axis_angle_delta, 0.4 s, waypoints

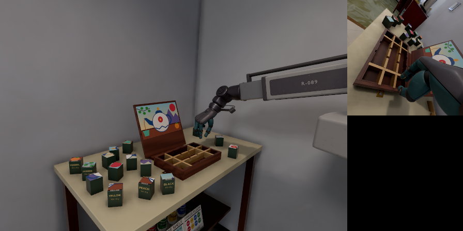R 578 283 90, 14 -4 -99, -3 100 -4, 19, tips 15 30 122, 23 65 123, 7 64 122, -9 32 79, -18 32 70. Base. Camera -201 777 390, 90 -38 -22, -38 -92 4

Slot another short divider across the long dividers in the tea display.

position: 0.2 0.1 -0.2; rotation: 0.13 0.93 0.35 0.1; gripper: 1.9; thumb: 0.0 0.0 0.0; index: 0.0 0.1 0.0; middle: 0.0 0.0 0.0; ring: 0.0 -0.1 -0.1; little: 0.0 0.0 0.0
base: 5.9 2.8 0.0
